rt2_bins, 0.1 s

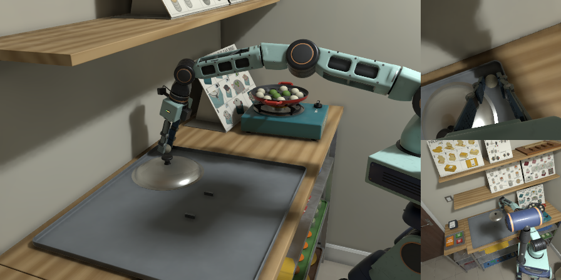R 686 442 36, 31 14 -94, 42 -91 0, 33. Base. Camera -445 1084 595, 74 -55 -39, -60 -80 -2

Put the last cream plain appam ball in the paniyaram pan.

0 128 128 133 128 128 128 196 128 128 128
